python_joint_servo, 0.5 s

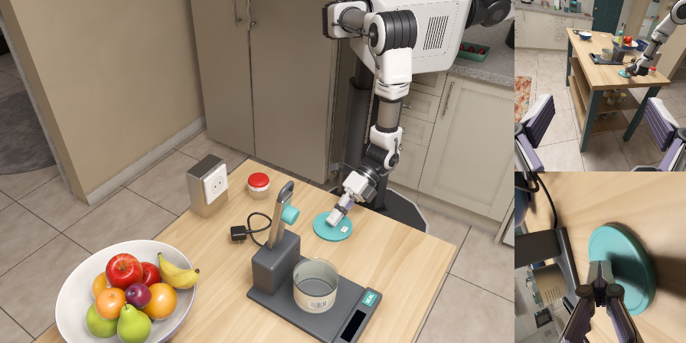R joints 110 -1 105 -116 -52 84, 590 -395 25, 42 -71 -57, -29 49 -82, 0. L joints 169 73 105 16 -51 86, 515 366 352, 40 -90 -14, -89 -42 16, 96. Torso joints 754. Camera 1371 -692 868, -77 10 -63, 16 99 -4
right.servo_j([1.928, -0.019, 1.829, -2.030, -0.915, 1.471])
right.gripper.move(0.000)
left.servo_j([2.948, 1.267, 1.825, 0.281, -0.888, 1.502])
left.gripper.move(0.096)
torso.move(0.754)

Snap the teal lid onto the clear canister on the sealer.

right.servo_j([1.917, -0.015, 2.072, -2.176, -1.084, 1.728])
left.servo_j([2.945, 1.262, 1.825, 0.288, -0.889, 1.497])
